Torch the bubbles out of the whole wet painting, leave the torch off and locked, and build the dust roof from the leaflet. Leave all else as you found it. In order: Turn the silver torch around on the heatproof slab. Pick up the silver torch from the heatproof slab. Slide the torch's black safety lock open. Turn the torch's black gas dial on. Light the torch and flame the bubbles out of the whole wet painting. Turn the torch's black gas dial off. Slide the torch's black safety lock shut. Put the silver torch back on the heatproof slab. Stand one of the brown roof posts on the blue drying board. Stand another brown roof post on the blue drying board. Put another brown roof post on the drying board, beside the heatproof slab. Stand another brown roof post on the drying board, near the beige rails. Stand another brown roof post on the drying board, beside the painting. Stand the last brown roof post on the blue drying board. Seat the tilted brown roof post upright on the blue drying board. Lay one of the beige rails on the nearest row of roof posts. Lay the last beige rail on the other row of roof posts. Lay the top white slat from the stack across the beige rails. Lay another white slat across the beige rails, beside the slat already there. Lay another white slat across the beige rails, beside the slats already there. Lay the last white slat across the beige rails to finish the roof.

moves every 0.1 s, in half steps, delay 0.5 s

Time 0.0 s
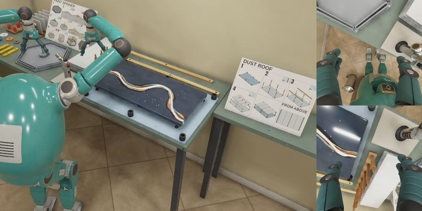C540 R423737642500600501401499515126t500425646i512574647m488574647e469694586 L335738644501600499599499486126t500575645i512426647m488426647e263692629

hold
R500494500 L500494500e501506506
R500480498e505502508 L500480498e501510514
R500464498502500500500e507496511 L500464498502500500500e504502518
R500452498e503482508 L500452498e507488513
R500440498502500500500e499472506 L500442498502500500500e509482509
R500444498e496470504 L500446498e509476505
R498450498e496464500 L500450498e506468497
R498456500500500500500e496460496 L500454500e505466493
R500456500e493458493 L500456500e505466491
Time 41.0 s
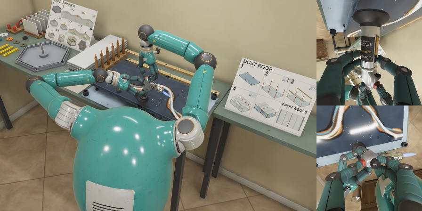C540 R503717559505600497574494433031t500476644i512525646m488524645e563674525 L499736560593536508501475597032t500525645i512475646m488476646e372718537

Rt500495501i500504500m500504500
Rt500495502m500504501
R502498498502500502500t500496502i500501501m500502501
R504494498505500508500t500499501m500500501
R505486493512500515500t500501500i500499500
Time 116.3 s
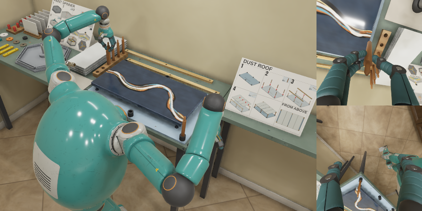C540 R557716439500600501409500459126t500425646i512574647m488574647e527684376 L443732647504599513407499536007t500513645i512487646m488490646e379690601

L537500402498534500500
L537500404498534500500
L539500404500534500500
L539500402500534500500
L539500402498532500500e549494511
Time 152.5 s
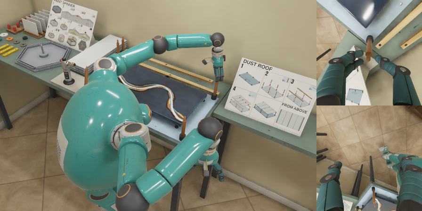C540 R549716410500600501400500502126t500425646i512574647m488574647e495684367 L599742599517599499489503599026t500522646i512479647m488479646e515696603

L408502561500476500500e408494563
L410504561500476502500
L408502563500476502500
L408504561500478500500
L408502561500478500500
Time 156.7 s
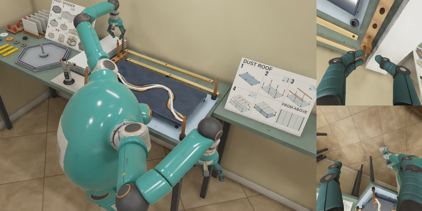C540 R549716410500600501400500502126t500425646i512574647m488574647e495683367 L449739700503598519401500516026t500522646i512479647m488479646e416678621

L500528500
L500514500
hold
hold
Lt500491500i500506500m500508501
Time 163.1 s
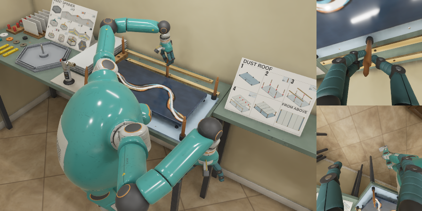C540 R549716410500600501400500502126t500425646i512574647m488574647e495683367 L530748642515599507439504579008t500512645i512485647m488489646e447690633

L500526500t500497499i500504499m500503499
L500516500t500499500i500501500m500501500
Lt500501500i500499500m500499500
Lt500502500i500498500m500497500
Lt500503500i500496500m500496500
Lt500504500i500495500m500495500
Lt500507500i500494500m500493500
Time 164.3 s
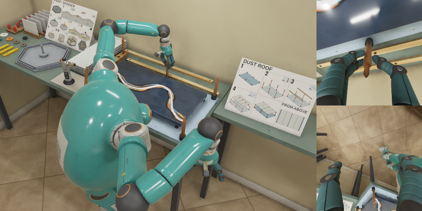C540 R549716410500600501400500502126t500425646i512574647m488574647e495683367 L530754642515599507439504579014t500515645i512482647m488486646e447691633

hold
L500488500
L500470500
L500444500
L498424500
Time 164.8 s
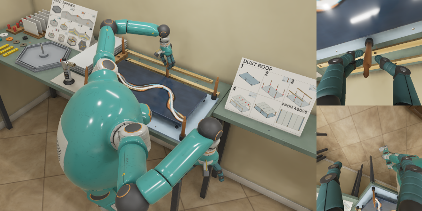C540 R549716410500600501400500502126t500425646i512574647m488574647e495683367 L530754642515599507439504579025t500522645i512479647m488480646e447691633

L492420505500498500500
L483430516500496500500
L467452533500490500500
L447476549500484500500
L432494563502482502500
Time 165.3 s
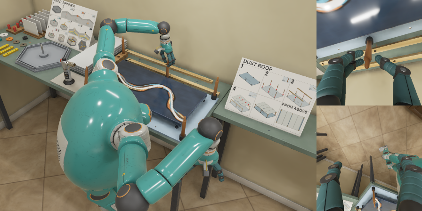C540 R549716410500600501400500502126t500425646i512574647m488574647e495683367 L530747642515599507439504579026t500522645i512479647m488480646e447690633

L425502572502480502500
L423504574502478500500
L423504572502478500500
L421502574502478502500
L421504574500478502500
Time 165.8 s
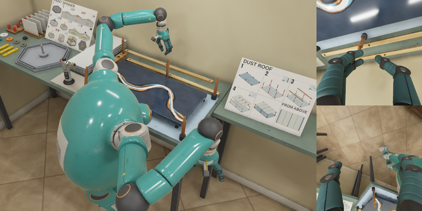C540 R550716410500600501400500502126t500425646i512574647m488574647e495683367 L523732649515599508434504575026t500522645i512479647m488480646e442686632

L421504574502478500500
L421504572502478502500
L422502570502478502500
L423502572502478502500
L423504574502478502500
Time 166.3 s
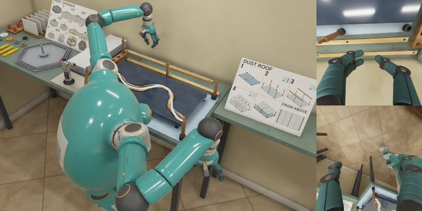C540 R549716410500600501400500502126t500425646i512574647m488574647e495683367 L504732667512599512421502562026t500522645i512479647m488480646e429682628

L423504574502478500500
L425504572502480500500
L426504569502480502500
L439508558502482502500
L452512545502486502500
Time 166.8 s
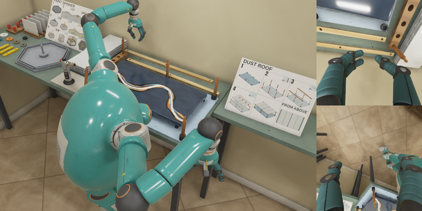C540 R549716410500600501400500502126t500425646i512574647m488574647e495683367 L482733687509598515410501544026t500522645i512479647m488480646e424680626

L472516525502492502500
L489520509
L496514502
hold
hold
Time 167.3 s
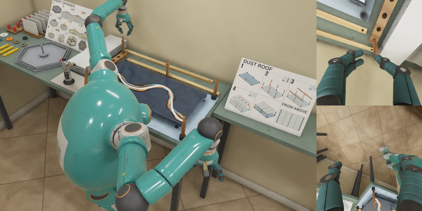C540 R549716410500600501400500502126t500425646i512574647m488574647e495683367 L460734708505598518403500525026t500522645i512479647m488480646e429684629

hold
hold
hold
hold
L500508504
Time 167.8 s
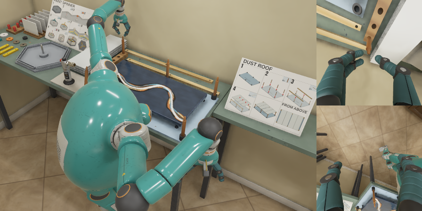C540 R549716410500600501400500502126t500425646i512574647m488574647e495683367 L456738711503598519402499521026t500522645i512479647m488480646e431685630

L501520506498498498500
L501538506
L501552506
L500558504498500500500
L500554502
L500542500
L500528500
hold
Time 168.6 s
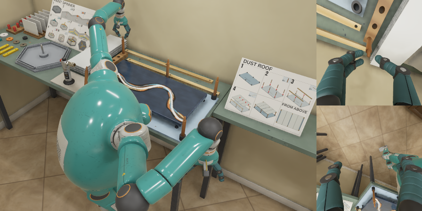C540 R549716410500600501400500502126t500425646i512574647m488574647e495683367 L457743712504598518402500520026t500522645i512479647m488480646e432687630

L500504498
hold
Lt500492500i500509500m500507500
Lt500499499i500502499m500500501
Lt500495499i500504499m500503500
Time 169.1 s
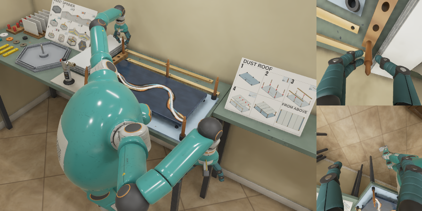C540 R549716410500600501400500502126t500425646i512574647m488574647e495683367 L457755713504598517402500520026t500522645i512479647m488480646e433690631

Lt500496500i500505500m500505500
Lt500497501i500504501m500505500
Lt500497501i500504500m500505500
Lt500501500i500501500m500501500
Lt500497499i500503499m500502499
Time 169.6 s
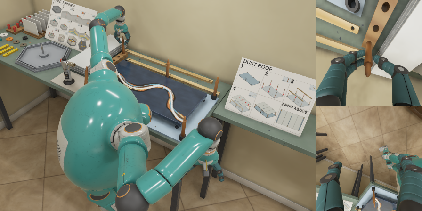C540 R549716410500600501400500502126t500425646i512574647m488574647e495683367 L457755712504598517402500520019t500518645i512483646m488482647e433690631

Lt500496498m500502499
Lt500497499m500501499
Lt500496499i500504499m500502500
Li500505498m500503499
Lt500495498
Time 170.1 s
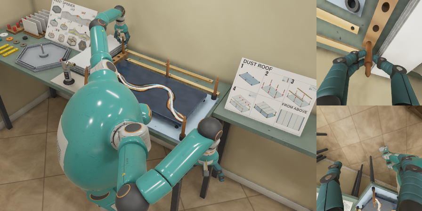C540 R549716410500600501400500502126t500425646i512574647m488574647e495683367 L456755712504598517402500520012t500516646i512486647m488487647e433690631

Li500505498m500503499
Lt500494498i500506498m500503499
L500492502
L500480502
L500466500m500504499
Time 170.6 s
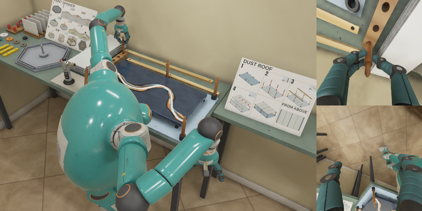C540 R549716410500600501400500502126t500425646i512574647m488574647e495683367 L457755712504598517402500520009t500514645i512487647m488488646e433690631

L500448500t500494498
L500432498
L500422498i500507498
L501428490
L507446471500502500500t500493497m500504498
L509468451502504500500i500507497
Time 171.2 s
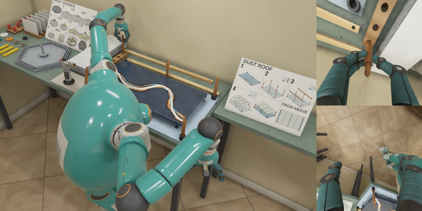C540 R549716410500600501400500502126t500425646i512574647m488574647e495683367 L457751713504598517402500520008t500514645i512487646m488489646e433689631

L513486430502504500500
L516500414500504500500
L517506408500506500500e437462454
L518512416e448474459
L514530440500504498500e467486473
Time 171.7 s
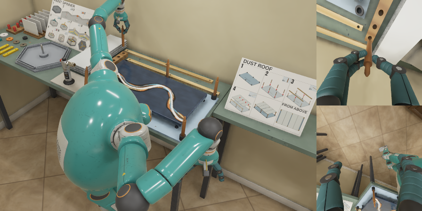C540 R550716410500600501400500502126t500425646i512574647m488574647e495683367 L457733710504598517402500521008t500513645i512487647m488489646e431685629

L509544465
L505542485
L502530496
L500514500
hold
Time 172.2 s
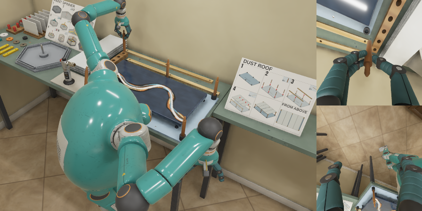C540 R549716410500600501400500502126t500425646i512574647m488574647e495683367 L461732688504598519403500525008t500513645i512487647m488489646e414673618

hold
hold
hold
hold
hold
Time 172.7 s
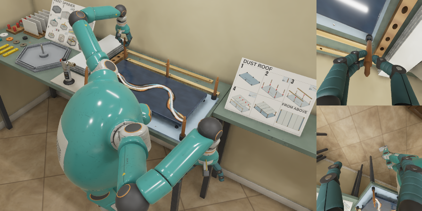C540 R549716410500600501400500502126t500425646i512574647m488574647e495683367 L463741683505598519403500526008t500513645i512487647m488489646e412673616

L500508502496500500500
L500516504492500499500
L501522506492500499500
L501522506494500501500
L500522502
L500518500
L500510500
hold
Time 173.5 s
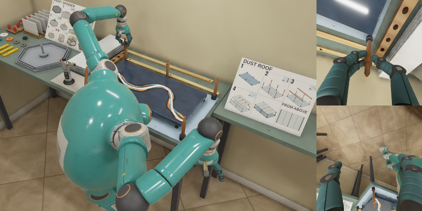C540 R549716410500600501400500502126t500425646i512574647m488574647e495683367 L463742683505598517403501526008t500513645i512487647m488489646e413674617

hold
hold
hold
L500510500
L500522500
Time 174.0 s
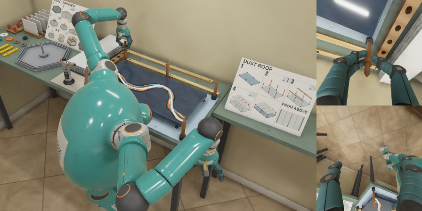C540 R549716410500600501400500502126t500425646i512574647m488574647e495683367 L463748684505599513403502526008t500513645i512487647m488489646e415675619

L500528500
L500526500t500495498i500506498m500503499
L500516500t500498499i500502499m500501499
Lt500501500i500499500m500499500
Lt500502500i500498500m500498500
Lt500503500i500496500m500496500
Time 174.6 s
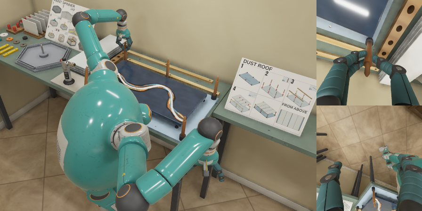C540 R549716410500600501400500502126t500425646i512574647m488574647e495683367 L463751684505599513403502526008t500513645i512487647m488489646e415675619

Lt500504500i500496500m500495500
Lt500506500i500494500m500493501
Lm500494501
hold
hold
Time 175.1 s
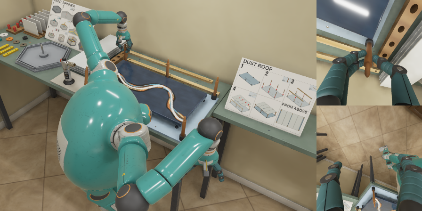C540 R549716410500600501400500502126t500425646i512574647m488574647e495683367 L463754684505599513403502526012t500515645i512486647m488488646e416676620

hold
Lm500499500
hold
hold
L500488500
L500470500
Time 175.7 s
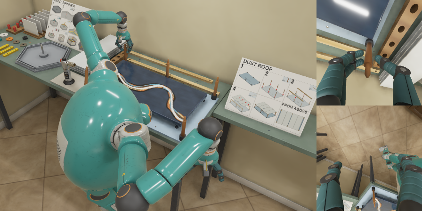C540 R549716410500600501400500502126t500425646i512574647m488574647e495683367 L463754684505599513403502526025t500522645i512479647m488480646e416676620

L500444500
L500424500
L500414498e489496493
L500416498
L500438500
L500464502
L500484502
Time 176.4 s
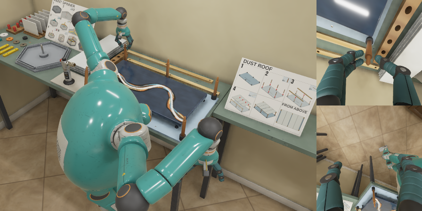C540 R549716410500600501400500502126t500425646i512574647m488574647e495683367 L463747684505599513403502526025t500522645i512479647m488479646e415675619

L500496500
hold
hold
B499500501
B496499509
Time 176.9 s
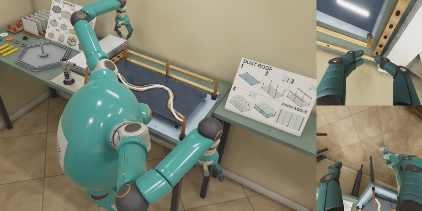C540 R549716410500600501400500502126t500425646i512574647m488574647e495683367 L463728684505599513403502526025t500522645i512479647m488479646e414673618

B491498523
L498498498500500498500 B484497538
B478495552
B475494562
B472493568
B471493569
B472493567
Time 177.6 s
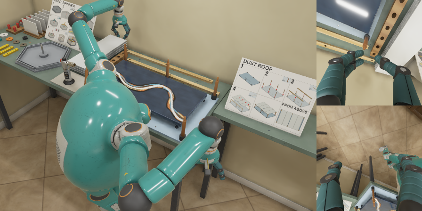C540 R551716412500600501400500499126t500425646i512574647m488574647e498683367 L456728683505599513403502523025t500522645i512479647m488479646e409673615

B475494561
B480495550
B485496537
B492498522
hold
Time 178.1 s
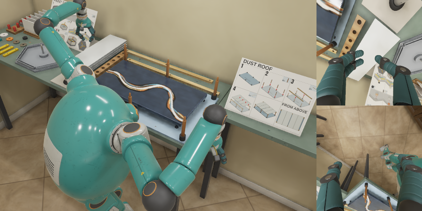C540 R556716426500600500403500476126t500425646i512574647m488574647e515683370 L401728668503599514400503500025t500522645i512479647m488479646e371673591

hold
hold
hold
hold
hold
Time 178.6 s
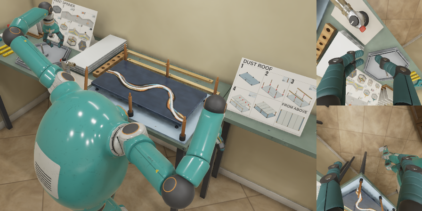C540 R558716437500600501408500460126t500425646i512574647m488574647e527683375 L364728649500599514402503483025t500522645i512479647m488479646e347673568

hold
hold
hold
L511500491498502500500t500503500i500497500m500497500
L524502482496506500500
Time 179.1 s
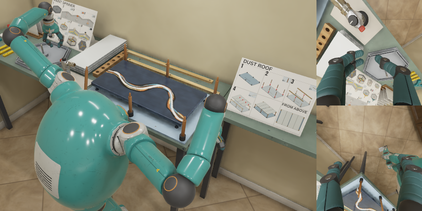C540 R558716437500600501408500460126t500425646i512574647m488574647e527683375 L364728650500599514402503483025t500522645i512479647m488479646e348673569

L547504467492510503500
L568504453490514503500
L581506444488518503500m500499500
L586506437486520505500
L590506437484520506500e506510518
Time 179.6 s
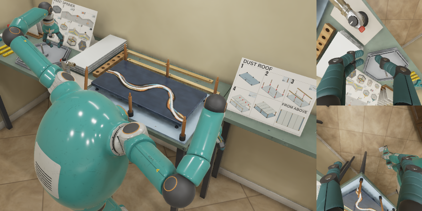C540 R558716438500600501408500460126t500425646i512574647m488574647e527683375 L365728649500599514401502483026t500522645i512479647m488479646e348673569

L592508437484520504500e509516527
L590508437484520504500
L588506437484520504500
L585506441484518504500
L575506448486516503500
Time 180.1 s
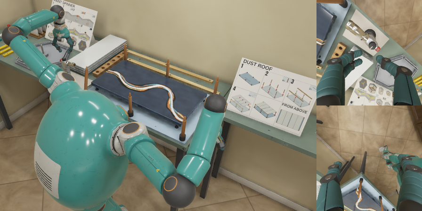C540 R558716438500600501408500460126t500425646i512574647m488574647e527683375 L383729636498600505400498497031t500525645i512476647m488476646e348672568

L555506463490512501500
L534504477494508501500
L515500488
hold
L500500500
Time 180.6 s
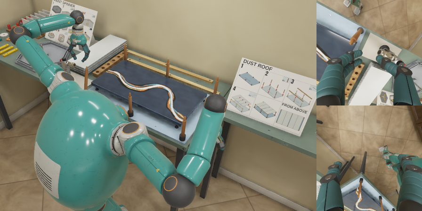C540 R558716438500600501408500460126t500425646i512574647m488574647e527683375 L407731618493599491402494516031t500525645i512476647m488476646e353677578

hold
hold
hold
hold
L500504500500496500500
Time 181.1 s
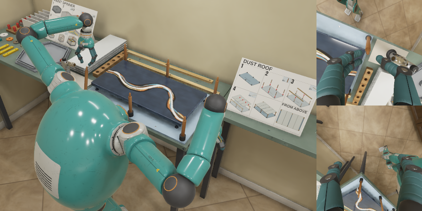C540 R558716438500600501408500460126t500425646i512574647m488574647e527683375 L416732612491599487403494523031t500525645i512476647m488476646e356680583

L500510500500492502500
L500520498500488504500
L500530496502484504500
L497538494502488502500
L495540490500494502500
L495542488
L497542488
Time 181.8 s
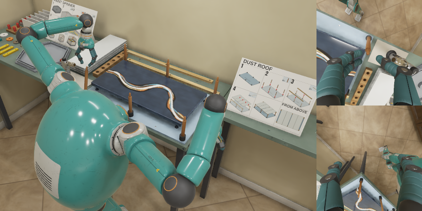C540 R558716438500600501408500460126t500425646i512574647m488574647e527683375 L416733612491599487402494520031t500525645i512476647m488476646e356680583

L497534492
L497524494
L498512496
hold
hold
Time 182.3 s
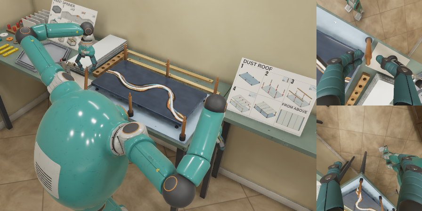C540 R558716438500600501408500460126t500425646i512574647m488574647e527683375 L415744610489599487401491512031t500525645i512476647m488476646e356680582

Lt500497500i500504500m500504500
Lt500489500i500512500m500512500
Lt500489500i500512500
Lt500497500i500501500m500501500
Lt500496499i500504499m500504499
Lt500493498i500506498m500506498
Lt500491497i500509498m500508498
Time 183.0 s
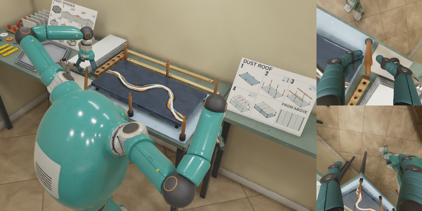C540 R558716438500600501408500460126t500425646i512574647m488574647e527683375 L414749609490599487401491512030t500524645i512477647m488477646e355679582

Li500507498
Lt500493497m500506498
hold
hold
L498500496504500498500
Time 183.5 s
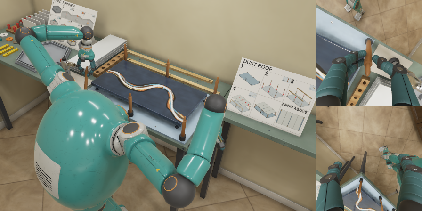C540 R558716438500600501408500460126t500425646i512574647m488574647e527683375 L414749609490599487401491512012t500515645i512486647m488485646e355679582

L497498492508500497500
L494498484514500495500
L492498479519500492500
L488498477523498490500e470470443
L490498477523500490500
L490500477523500490500
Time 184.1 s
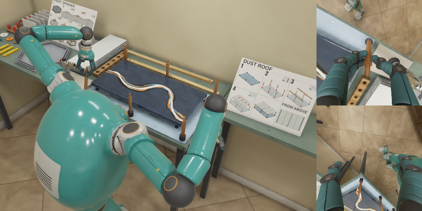C540 R558716438500600501408500460126t500425646i512574647m488574647e527683375 L414749608491599488401492512008t500513645i512489646m488487646e355679581

L490500479521500492500
L494500482517500492500
L497500488510500495500
L497500494504500498500
hold
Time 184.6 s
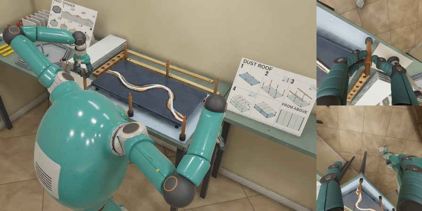C540 R558716438500600501408500460126t500425646i512574647m488574647e527683375 L412748603498600508401498511008t500513645i512489646m488487646e349672569

hold
hold
hold
hold
hold
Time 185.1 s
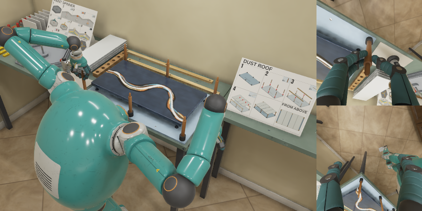C540 R558716438500600501408500460126t500425646i512574647m488574647e527683375 L411748600503598518401501510008t500513645i512489646m488487646e345667558

L500504502498500500500
L500510504
L500516504498500500500
L500518502498500498500
L500518502
L500514500
L502508500
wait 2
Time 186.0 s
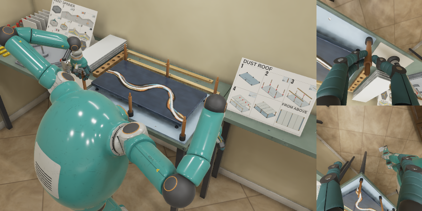C540 R558716438500600501408500460126t500425646i512574647m488574647e527683375 L411750600503598517401501510008t500513645i512489646m488487646e346668560

hold
hold
Lt500497499i500502499m500503499
Lt500501500i500501500m500501500
Lt500502500i500498500m500498500
